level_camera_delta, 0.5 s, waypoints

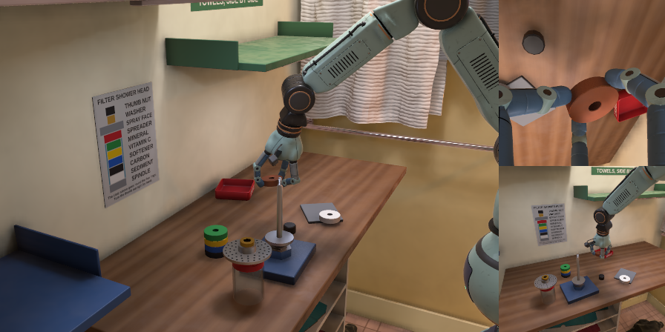R 63 473 1200, -19 95 23, -60 -30 74, 45, tips 0 -20 134, 34 15 148, -31 14 147. Base. Camera 599, 0 34 94, 100 1 0

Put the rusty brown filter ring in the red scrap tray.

R444566644493502495485t500503499i480494494m520494493 B500500500
